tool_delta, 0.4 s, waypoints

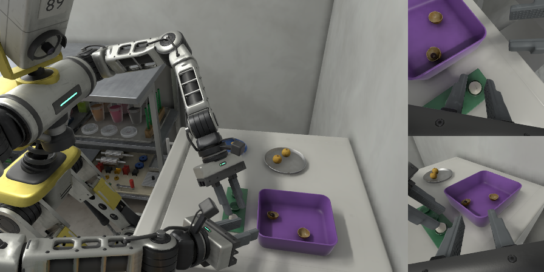R 68 532 435, 75 37 55, 64 -16 -75, 38. L 56 565 528, 33 79 -52, -84 0 -54, 28. Base. Camera 1467, -2 56 83, 100 3 0

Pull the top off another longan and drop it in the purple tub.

R500500500 L458361436496499504508 B500500500
